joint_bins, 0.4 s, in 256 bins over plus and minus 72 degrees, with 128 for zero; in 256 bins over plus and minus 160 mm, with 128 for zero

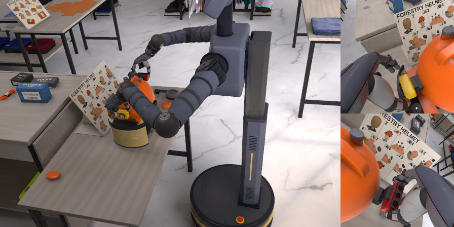R joints 69 34 -68 116 44 -90 71, 527 -72 274, 0 8 -100, 100 5 0, 55, tips 15 10 124, 24 80 126, 6 80 125, -10 43 56, -22 42 50. L joints 61 74 -63 119 68 -53 57, 514 258 269, 1 -38 -93, -100 -3 0, 68, tips 15 -5 124, 24 -88 125, 6 -88 125, -10 -40 66, -21 -39 59. Torso joints 737. Base. Camera -190 1424 1163, 29 -76 -58, -95 -30 -9

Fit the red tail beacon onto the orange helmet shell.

128 128 128 128 128 128 128 108 128 128 128 128 128 128 128 128 128 128 128 128 128 128 128 124 125 126 128 120 129 133 181 128 128 128 128 128 128 128 128 128 128 128 128 128 128 128 128 128 128 128
